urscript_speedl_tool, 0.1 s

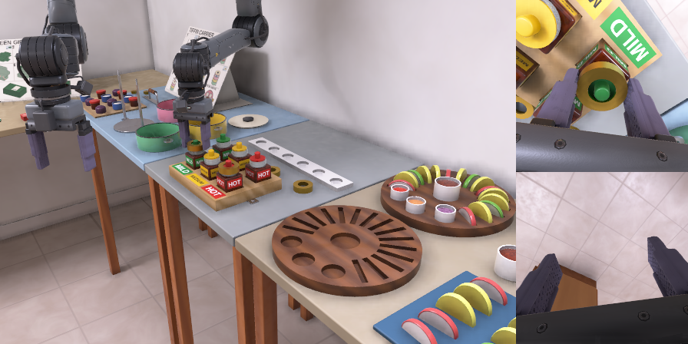R -393 377 889, 1 100 -5, 98 -3 -21, 94. L -183 479 1239, 0 100 0, -94 0 34, 51. Base. Camera 573, -1 42 91, 100 3 0

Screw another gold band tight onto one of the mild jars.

speedl(in_tool([0.000, 0.000, 0.000, 0.00, 0.00, 0.00]), a=5) # right
rq_move(0) # right
speedl(in_tool([0.000, 0.000, 0.005, 0.00, 0.01, 1.44]), a=5) # left
rq_move(146) # left
set_base([0.000, 0.000, 0.00])
